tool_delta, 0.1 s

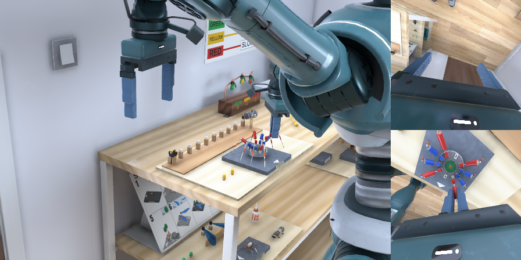R 269 547 1360, 0 100 -1, -14 1 99, 9. L -75 275 819, 0 100 0, -48 0 -88, 110. Base. Camera 647, 1 37 93, 100 -3 0

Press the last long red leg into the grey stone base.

R500499506500500500491 L500500500 B500500500
